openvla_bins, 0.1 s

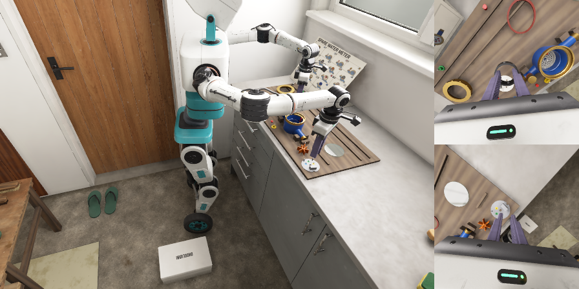R 398 32 1007, -2 74 67, -67 49 -56, 22. L 425 -237 1319, -1 74 67, -32 63 -71, 33. Base. Camera 1719, 2 -74 -67

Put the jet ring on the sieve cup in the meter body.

128 128 128 128 128 128 44 123 135 112 128 126 126 69 128 128 128
